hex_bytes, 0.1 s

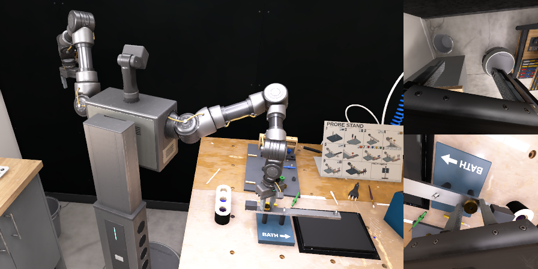R 300 961 1024, 0 100 0, -90 0 -43, 37. L -714 738 1724, 0 100 0, 92 0 -39, 110. Base. Camera 1083, 1 51 86, 100 -2 0

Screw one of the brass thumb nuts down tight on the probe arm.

7F37F38008187F9548A8F800800800800800800000800800800
